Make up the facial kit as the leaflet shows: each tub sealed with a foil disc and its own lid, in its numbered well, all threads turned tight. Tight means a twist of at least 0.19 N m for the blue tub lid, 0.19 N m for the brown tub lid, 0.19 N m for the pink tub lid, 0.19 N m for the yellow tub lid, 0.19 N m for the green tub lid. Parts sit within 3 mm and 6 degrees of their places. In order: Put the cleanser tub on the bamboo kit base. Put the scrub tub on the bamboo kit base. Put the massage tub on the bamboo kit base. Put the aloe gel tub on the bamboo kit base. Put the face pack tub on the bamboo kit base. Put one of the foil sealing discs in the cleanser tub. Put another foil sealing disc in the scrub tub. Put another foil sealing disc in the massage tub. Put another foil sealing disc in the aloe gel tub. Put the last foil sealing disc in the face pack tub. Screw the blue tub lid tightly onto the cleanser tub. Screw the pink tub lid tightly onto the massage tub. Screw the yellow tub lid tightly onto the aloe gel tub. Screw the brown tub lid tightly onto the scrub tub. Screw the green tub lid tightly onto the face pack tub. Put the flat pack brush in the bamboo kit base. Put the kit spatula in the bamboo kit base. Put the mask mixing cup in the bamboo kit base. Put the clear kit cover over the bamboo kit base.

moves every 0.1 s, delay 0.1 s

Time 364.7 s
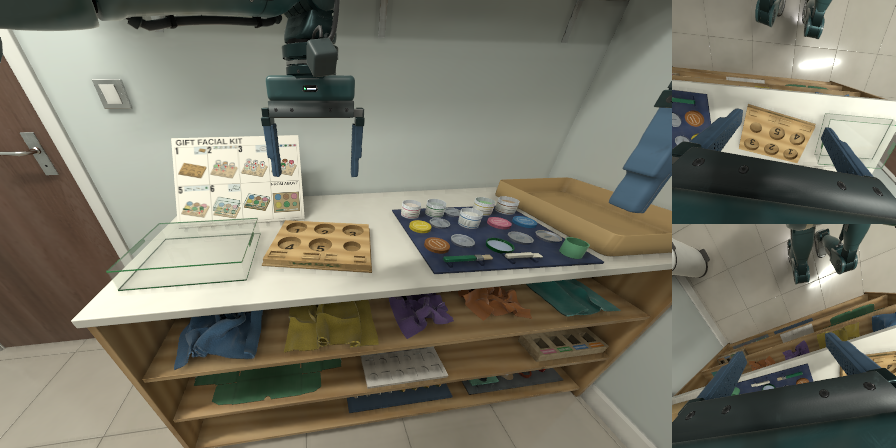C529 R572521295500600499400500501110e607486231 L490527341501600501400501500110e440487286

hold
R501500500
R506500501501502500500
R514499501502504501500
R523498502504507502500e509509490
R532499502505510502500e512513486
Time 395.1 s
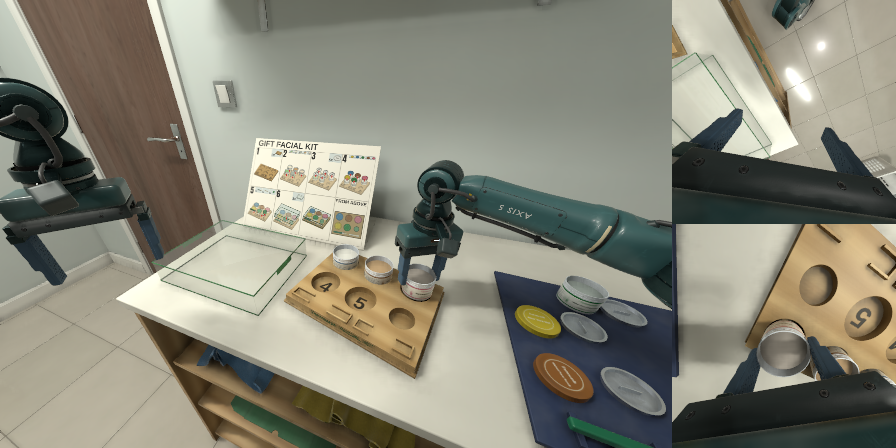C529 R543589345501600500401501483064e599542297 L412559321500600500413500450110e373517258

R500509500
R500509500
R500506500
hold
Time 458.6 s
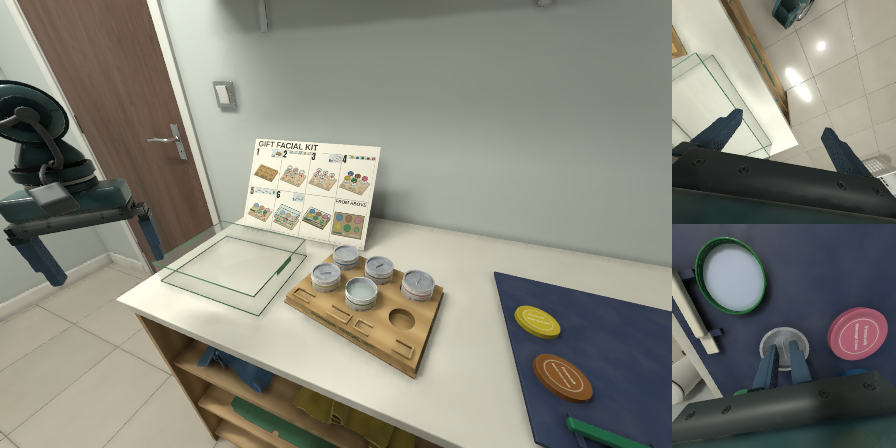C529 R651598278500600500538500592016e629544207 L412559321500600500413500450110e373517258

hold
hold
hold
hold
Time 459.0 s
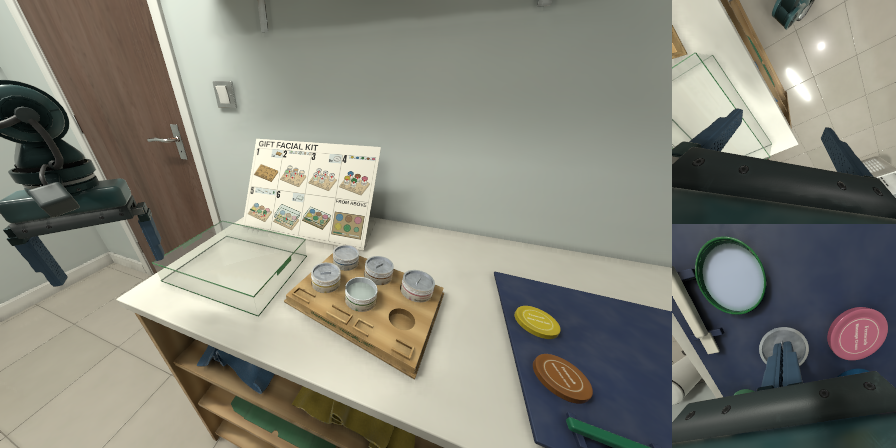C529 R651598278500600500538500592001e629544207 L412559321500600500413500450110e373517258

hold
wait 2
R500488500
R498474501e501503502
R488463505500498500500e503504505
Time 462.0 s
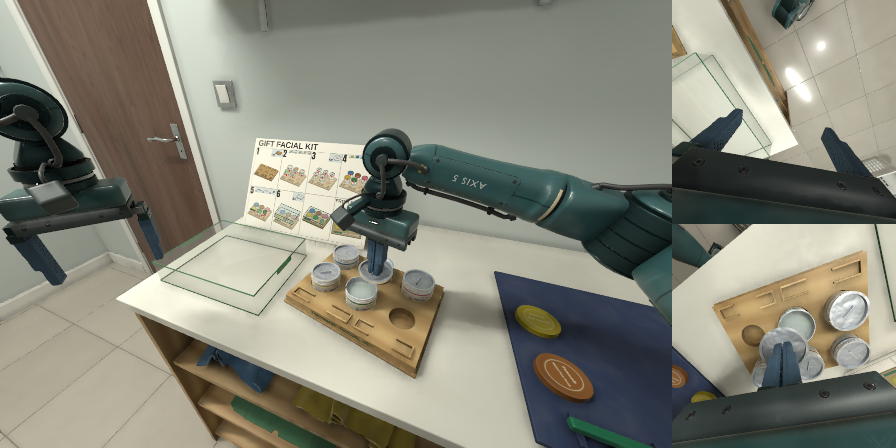C529 R515575337500600500421500562001e583533305 L412559321500600500413500450110e373517258

R492513505
R499510502501500500500
hold
hold
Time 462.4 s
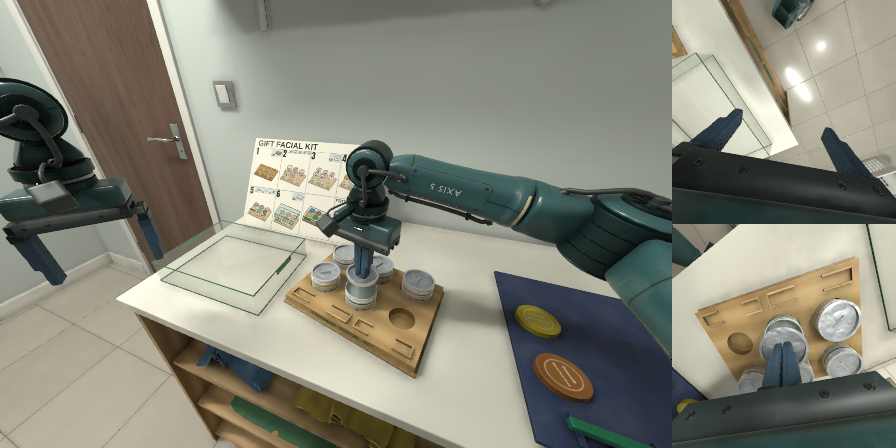C529 R511580339500600500421500561001e578535307 L412559321500600500413500450110e373517258

hold
R500507501503500501500
R499515502505500502500
R500517502505500503500
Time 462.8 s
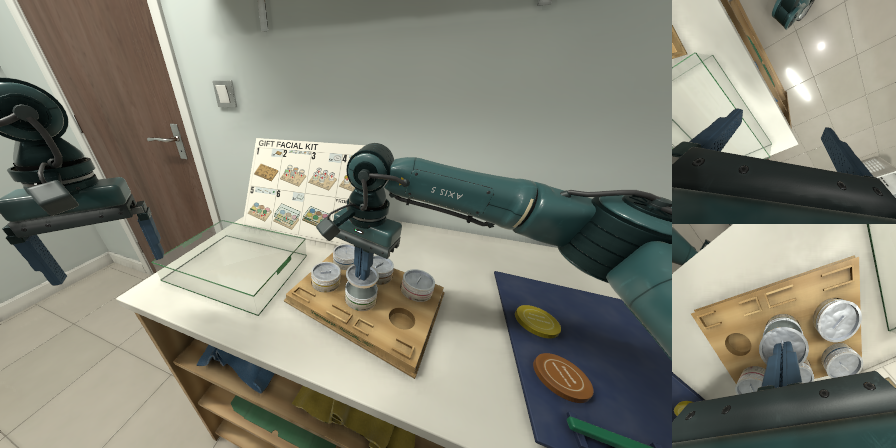C529 R511581339499600503421498561001e579536307 L412559321500600500413500450110e373517258

R500513501504500502500
R500509501
R500507500
R501504498
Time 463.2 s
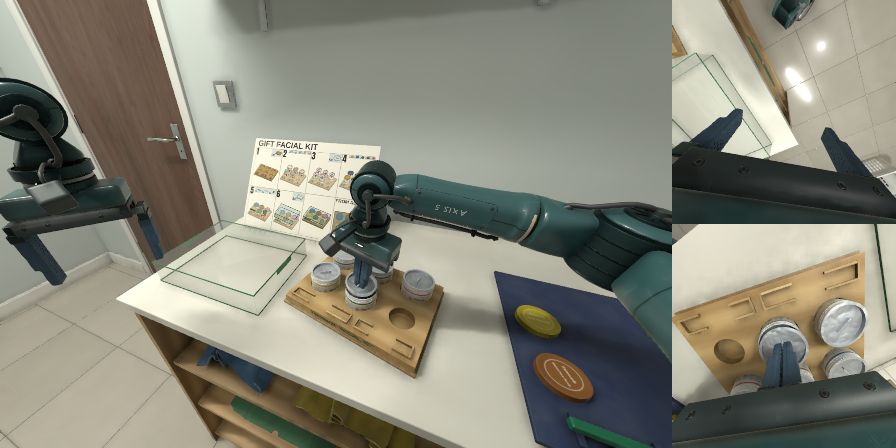C529 R511587340497600507421493561001e581539306 L412559321500600500413500450110e373517258

R502502497
R502501498500500498500
R501501499500500495500
R499501499499500495500
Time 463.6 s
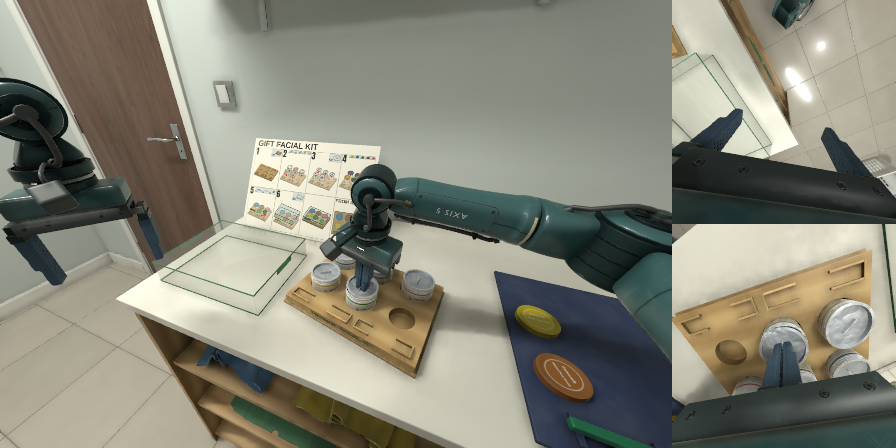C529 R512588339499600507421495561001e582539306 L412558321500600500413500450110e373517258

R497501499498500498500
R498502499495500501500
R500503500494500503500
R501504501496500502500
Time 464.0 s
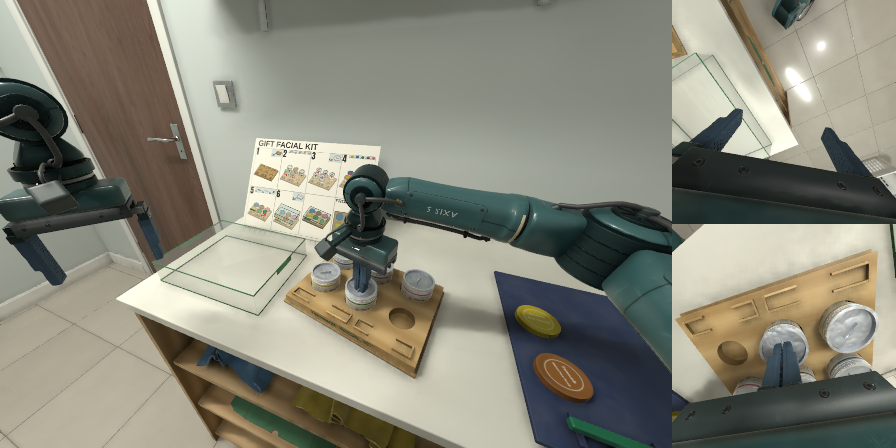C529 R511588338501600502421499561001e579539307 L412559321500600500413500450110e373517258

R501503501
hold
hold
R501502500500500500510
R501502500500500500509
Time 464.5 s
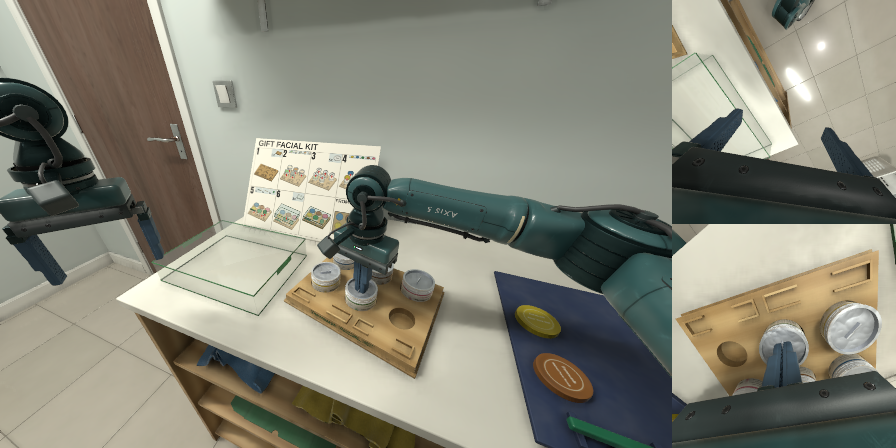C529 R512589339500600500421500561001e579540307 L412559322500600500413500450110e373517258

hold
R500501500
R500499500500500500540
R502489499500500500540
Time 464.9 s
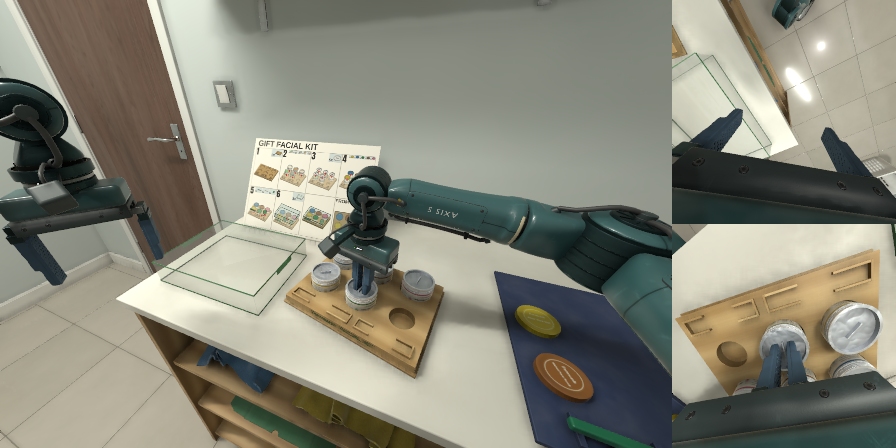C529 R512589339500600500421500561010e579540307 L412559321500600500413500450110e373517258

R507479498500500500540
R523478494500501500540
R541484488500501500540
R556491485500503500539
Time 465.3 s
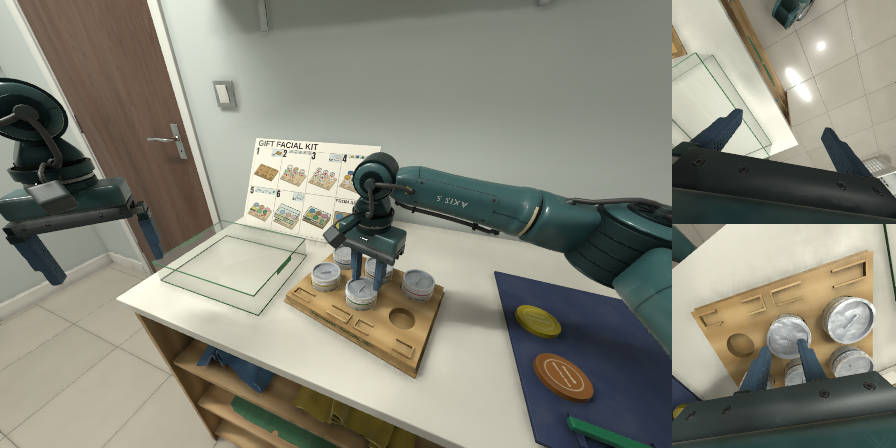C529 R516583338500600500421500561042e583537306 L412559321500600500413500450110e373517258

R563497482500504500500
R566500481500504500500e554502462
R567501481499504499500e550502458
R566500481499504499500e545504455
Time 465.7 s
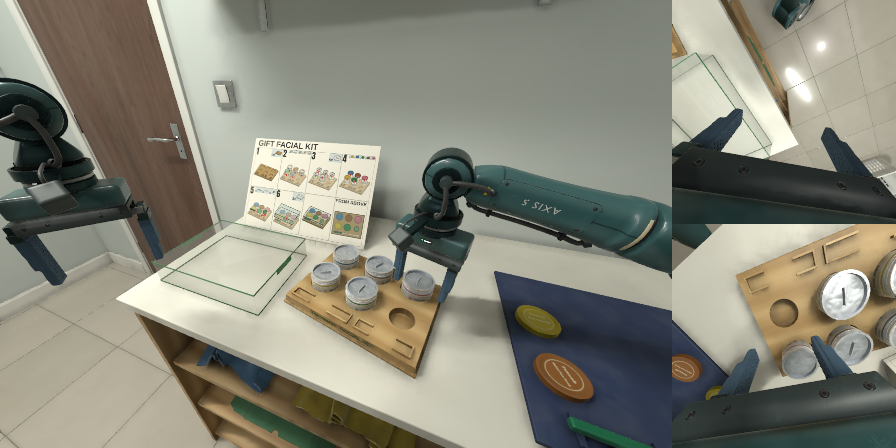C529 R541580330499600501424499565078e605538293 L412559321500600500413500450110e373517258

R566500481499504500500e541505451
R566500481500504500500e537504447
R566501481500505499500
R566500482499505499500
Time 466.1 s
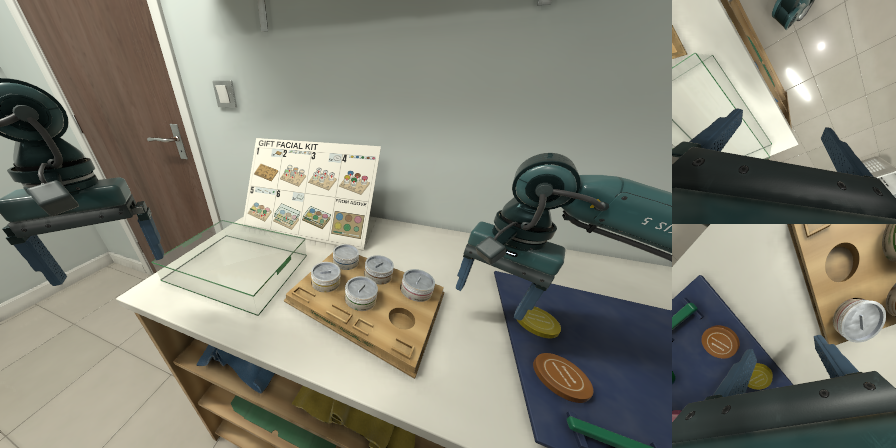C529 R568580323499600500428499569081e622539272 L412559321500600500413500450110e373517258

R566501481499504500500
R566500481500504500500
R566500481500504499500
R566500482499505499500
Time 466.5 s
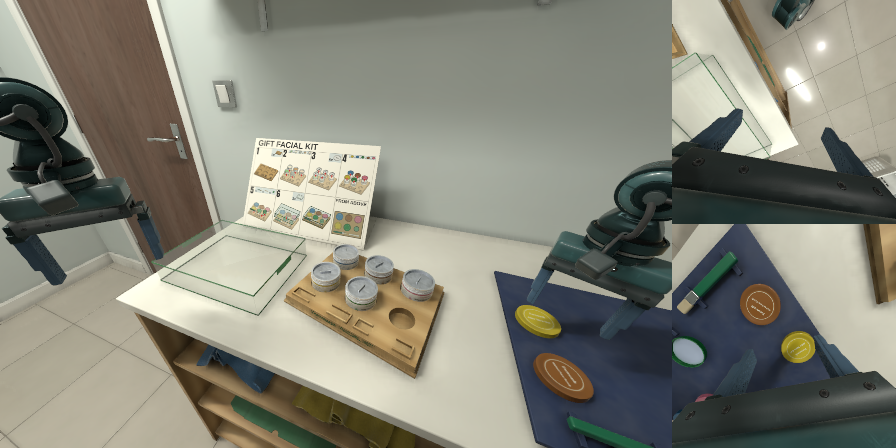C529 R596580315499600500432499573081e631542251 L412558321500600500413500450110e373517258

R565500482499505500500
R566500481500504500500
R566500481500504499500
R565500481500504499500
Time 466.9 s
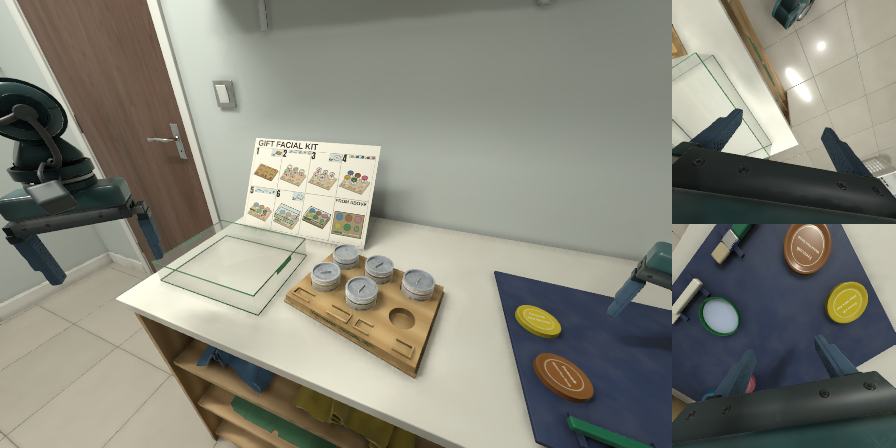C529 R623580307499600500437499578081e633543235 L412558321500600500413500450110e373517258

R565500482500504499500
R566501482500505500500e501502493
R566501482500505500500e501502500
R563501483500504499500e501501506
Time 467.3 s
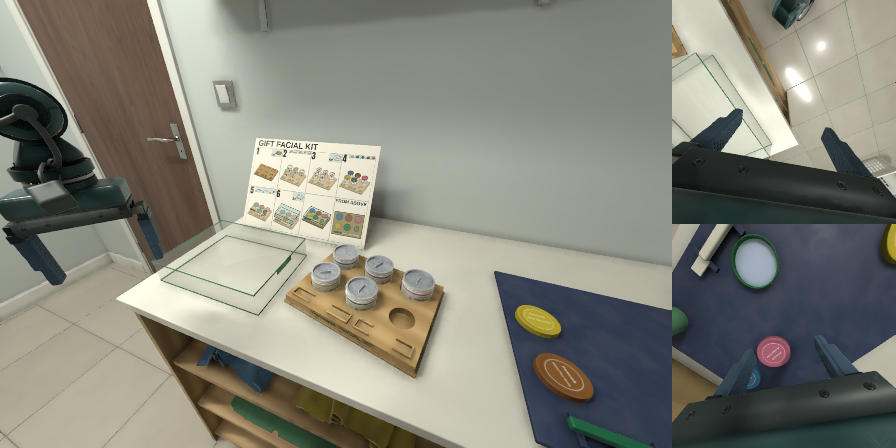C529 R651580299499600500442500581081e633543228 L412558321500600500413500450110e373517258

R560502484500503499500
R550510487500502499500
R538517491500501499500
R522519496
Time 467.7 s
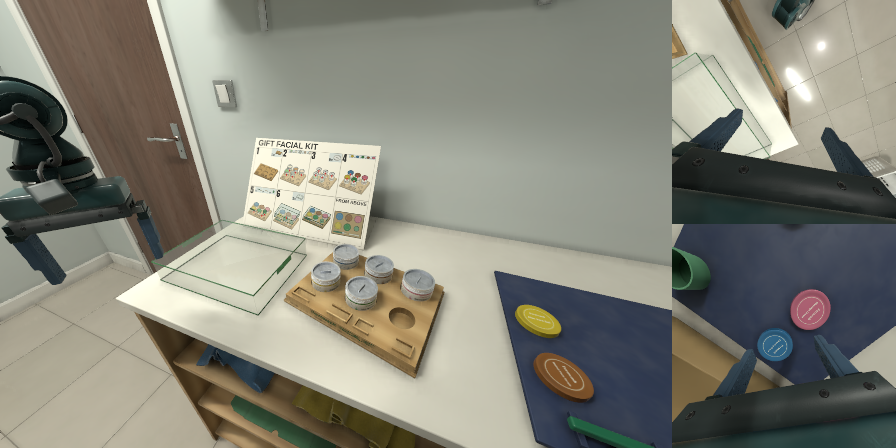C529 R675582291499600500446499584081e633543232 L412558321500600500413500450110e373517258

R509517500
R501511501
R500504501
hold
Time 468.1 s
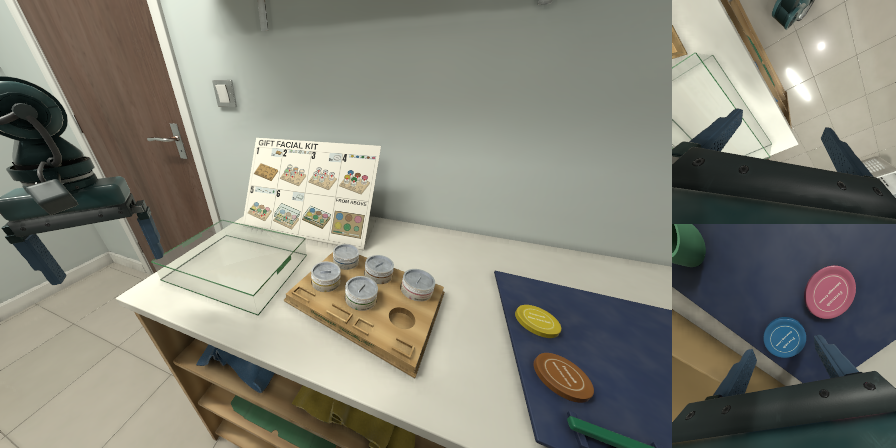C529 R681589290500600500446500584081e633543233 L412558321500600500413500450110e373517258

hold
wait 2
R499500501
hold
hold
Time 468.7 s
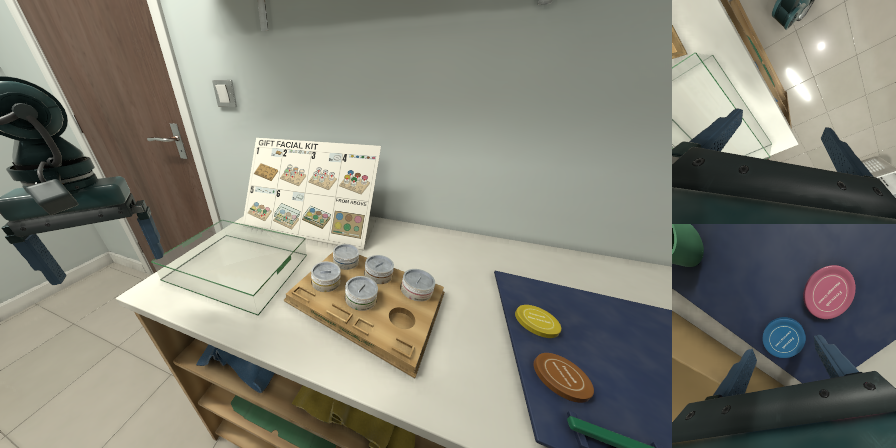C529 R681589290500600500446500584081e633543233 L412558321500600500413500450110e373517258

hold
R500508500
R501515500
R501518500
R500515500
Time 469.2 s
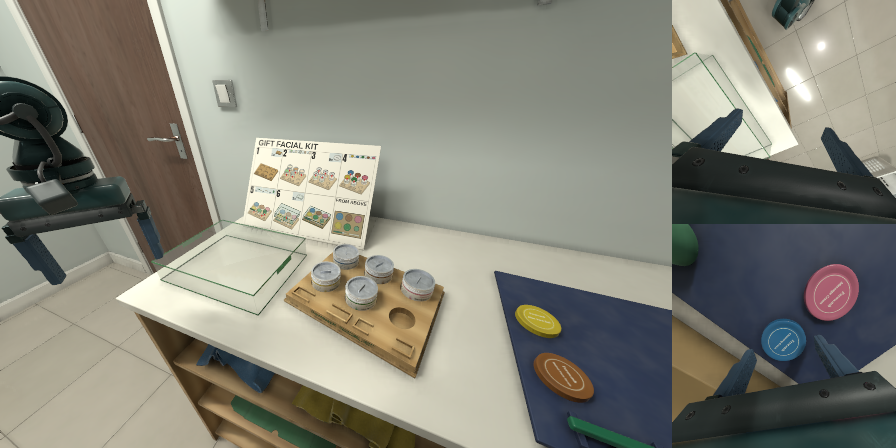C529 R681592290500600500446500584081e633543233 L412558321500600500413500450110e373517258

R500513500
R500510500
R500506501
hold
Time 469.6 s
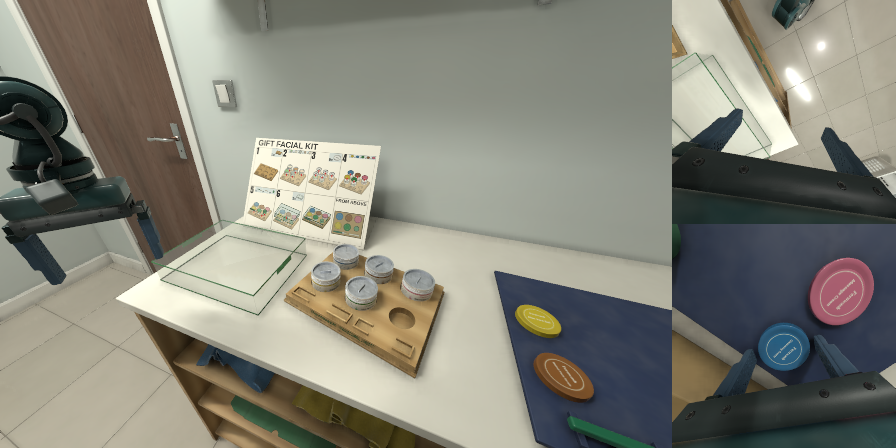C529 R681597290500600500446500584081e633543233 L412558321500600500413500450110e373517258

hold
R500500500500500500477
hold
hold
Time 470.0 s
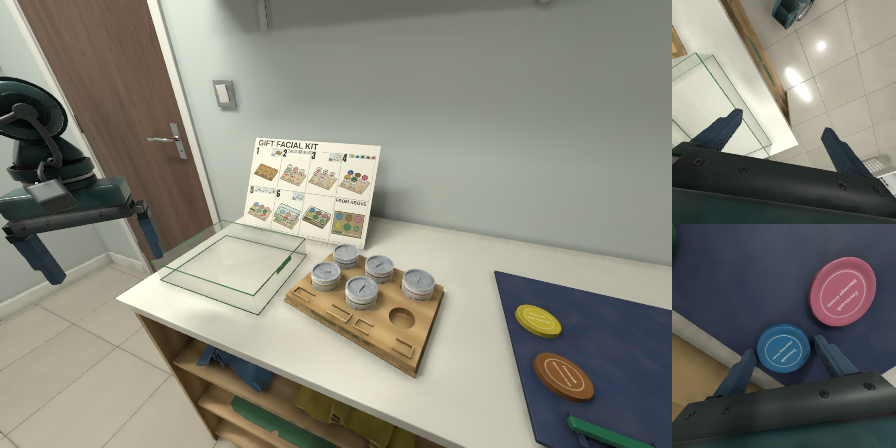C529 R681598290500600500446500584079e633543233 L412558321500600500413500450110e373517258

hold
hold
hold
R500487500
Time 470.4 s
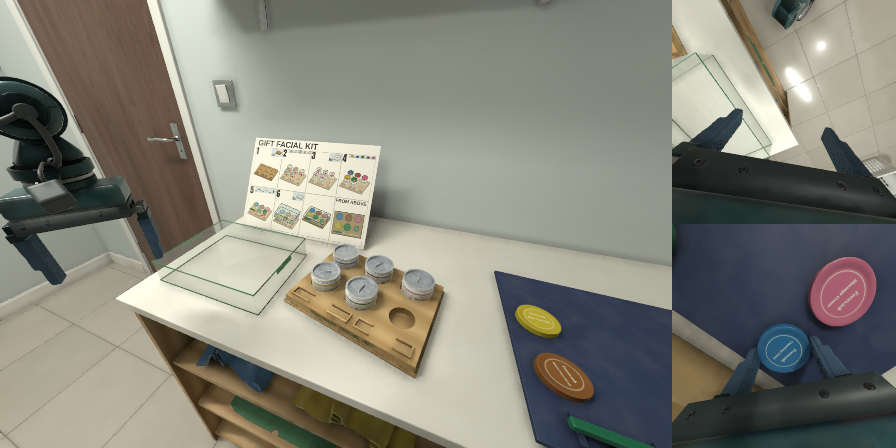C529 R681598290500600500446500584069e633543233 L412558321500600500413500450110e373517258

R498473501
R488463504500498500500
R477461510500496500500
R461470517500493500500
